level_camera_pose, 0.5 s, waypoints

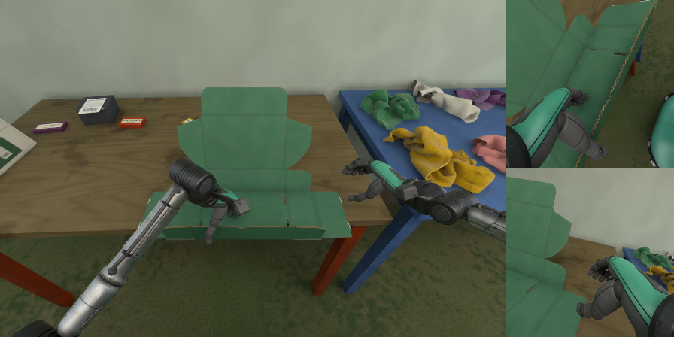R 264 466 410, -51 80 30, 0 -35 94, 60, tips 15 10 124, 21 84 125, 4 84 125, -12 85 121, -27 87 109. L -76 522 314, -15 96 -25, -48 -29 -83, 96, tips 16 8 123, 21 -105 124, 4 -106 126, -13 -107 122, -28 -104 102. Base. Head -2 40. Camera 1336, 0 71 71, 100 0 0
R566617352449580530500465594060t500500500i500500500m500500500r500500500l500500500 L481630329485596475452471417096t500500500i500500500m500500500r500500500l500500500 B500500500 E500500

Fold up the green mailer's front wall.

R568616357448574543538474589060m500499500 L480634328482594470452465419096t499498500m500490499
